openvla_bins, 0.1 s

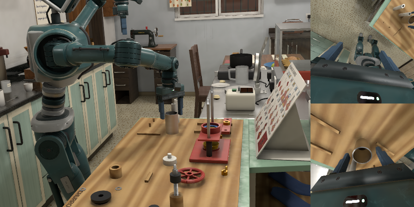R 67 44 1573, 6 96 27, -85 19 -49, 78. L -147 -342 1794, 6 96 27, 13 26 -96, 110. Base. Camera 1442, -6 -96 -27

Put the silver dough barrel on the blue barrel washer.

128 132 129 128 128 128 181 128 128 128 128 128 128 255 128 128 128
